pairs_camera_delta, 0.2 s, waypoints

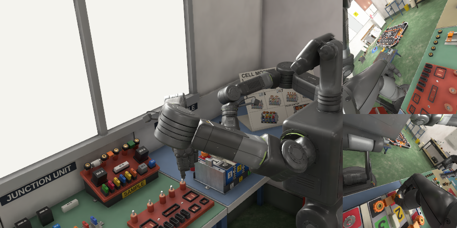R 246 145 1415, 8 91 42, -10 42 -90, 1, tips 15 36 124, 16 59 125, 6 44 74, -10 40 66, -21 39 59. L 34 188 1197, 8 91 41, -17 -40 90, 20, tips 15 -22 124, 15 -71 126, 7 -43 74, -10 -40 66, -22 -39 59. Base. Camera 1724, -8 -91 -41

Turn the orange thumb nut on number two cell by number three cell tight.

R: position x=+1 y=+4 z=+3 rotation rx=+3.4 ry=+37.9 rz=+17.1 grip=-1 thumb thumb_x=+1 thumb_y=+0 thumb_z=+0 index index_x=+0 index_y=-1 index_z=+0 middle middle_x=+0 middle_y=+0 middle_z=+0 ring ring_x=+0 ring_y=+0 ring_z=+0 little little_x=+0 little_y=+0 little_z=+0 | L: position x=+0 y=+1 z=+0 rotation rx=-0.4 ry=+0.0 rz=+0.0 grip=+1 thumb thumb_x=+0 thumb_y=+0 thumb_z=+0 index index_x=+0 index_y=+0 index_z=+0 middle middle_x=+0 middle_y=+0 middle_z=-1 ring ring_x=+0 ring_y=+0 ring_z=+0 little little_x=+1 little_y=+0 little_z=-1 | base forward=+0 left=+0 turn_left=+0.0
